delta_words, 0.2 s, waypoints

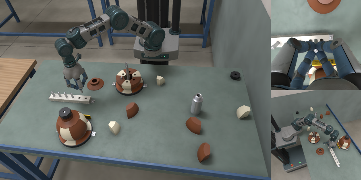R -384 822 794, -1 100 -1, 53 0 -85, 7, tips 0 -13 157, 13 0 157, 0 13 157, -13 0 157. Base. Camera 1785, -6 74 67, 100 9 0

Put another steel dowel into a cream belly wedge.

R right 46 up 24 away 23 cw 2 close 7t500507497i489500495m500489494r509500495 B500500500
